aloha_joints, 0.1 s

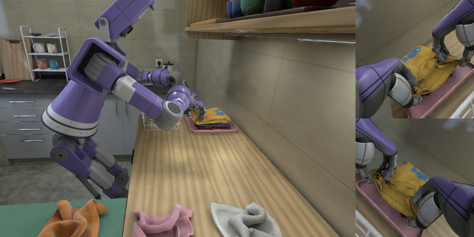R joints 80 24 -69 105 26 -77 65, 534 26 83, 5 13 -99, 98 16 7, 34, tips 15 22 124, 21 71 126, 4 72 125, -12 72 122. L joints 70 50 -52 108 48 -59 33, 544 151 84, 3 -13 -99, -94 33 -7, 22, tips 15 -29 124, 21 -67 125, 4 -66 125, -12 -61 121. Torso joints 427. Base. Camera 170 -1037 528, 22 90 -38, 97 -22 4
[1.215, 0.869, -0.904, 1.885, 0.840, -1.023, 0.570, 0.23, 0.015, -0.029, 0.124, 0.021, -0.067, 0.125, 0.004, -0.066, 0.125, -0.012, -0.061, 0.121, 1.402, 0.415, -1.209, 1.833, 0.447, -1.341, 1.136, 0.36, 0.015, 0.022, 0.124, 0.021, 0.071, 0.126, 0.004, 0.072, 0.125, -0.012, 0.072, 0.122, 0.427, 0.000, 0.000, 0.000]

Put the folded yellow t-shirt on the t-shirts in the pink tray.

[1.248, 0.854, -0.913, 1.872, 0.888, -1.092, 0.560, 0.23, 0.015, -0.030, 0.124, 0.021, -0.066, 0.125, 0.004, -0.066, 0.125, -0.012, -0.061, 0.121, 1.416, 0.403, -1.196, 1.818, 0.510, -1.376, 1.117, 0.36, 0.015, 0.022, 0.124, 0.021, 0.071, 0.125, 0.005, 0.072, 0.125, -0.012, 0.072, 0.122, 0.427, 0.000, 0.000, 0.000]
